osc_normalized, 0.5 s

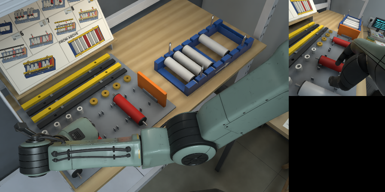R 251 541 82, 30 19 -94, 58 -81 2, 22, tips 19 27 148, 20 85 150, 8 52 90, -13 49 79. Base. Camera -195 378 855, 60 -7 -80, -12 -99 -1

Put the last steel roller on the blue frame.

[-0.202, 0.286, -0.045, 0.004, 0.011, 0.004, 0.62, 0.000, 0.000, 0.000, 0.000, 0.000, 0.000, 0.000, 0.000, 0.000, 0.000, 0.000, 0.000, 0.000, 0.000, 0.000]
